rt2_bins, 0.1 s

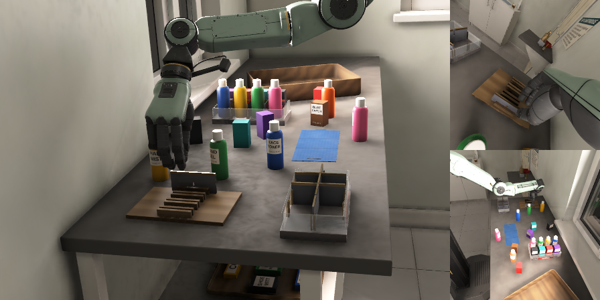R 697 264 83, 0 0 -100, 11 99 0, 17, tips 20 38 149, 30 74 150, 8 74 150, -13 48 80. Base. Camera 393 1310 482, 18 -92 -34, -98 -17 -6

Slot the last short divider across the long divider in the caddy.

0 128 128 125 128 128 128 218 128 128 128 128 128 128 128 128 128 128 128 128 128 128 128
